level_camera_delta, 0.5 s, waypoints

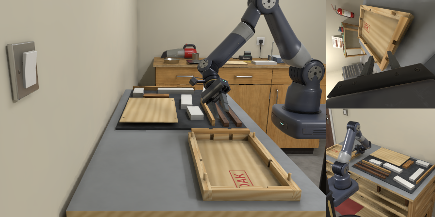R 212 312 1074, 13 59 -80, -57 70 43, 41. Base. Camera 409, 0 27 96, 100 -1 0

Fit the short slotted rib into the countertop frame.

R498512508485546448500 B500500500
